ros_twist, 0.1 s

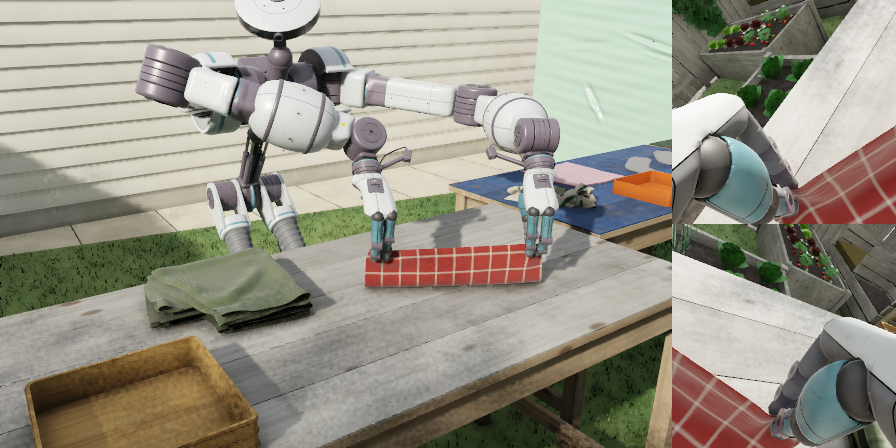R 815 -100 895, 0 -1 -100, 90 -44 0, 0, tips 19 49 155, 30 64 155, 6 63 156. L 977 187 896, 0 0 -100, -84 54 0, 0, tips 20 -47 154, 29 -65 155, 7 -62 155. Base. Camera 1803 -798 1383, -81 48 -33, 52 86 -2

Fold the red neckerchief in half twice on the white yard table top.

right_twist: {linear: {x: 0.018, y: -0.013, z: -0.031}, angular: {x: 0.00, y: 0.00, z: 0.00}}
right_gripper: {position: 0.000}
right_thumb: {thumb_x: 0.000, thumb_y: 0.000, thumb_z: 0.000}
right_index: {index_x: 0.000, index_y: 0.000, index_z: 0.000}
right_middle: {middle_x: 0.000, middle_y: 0.000, middle_z: 0.000}
left_twist: {linear: {x: 0.018, y: -0.008, z: -0.026}, angular: {x: 0.00, y: -0.04, z: -0.04}}
left_gripper: {position: 0.000}
left_thumb: {thumb_x: 0.000, thumb_y: 0.000, thumb_z: 0.000}
left_index: {index_x: 0.000, index_y: 0.000, index_z: 0.000}
left_middle: {middle_x: 0.000, middle_y: 0.000, middle_z: 0.000}
cmd_vel: {linear: {x: 0.000, y: 0.000}, angular: {z: 0.00}}
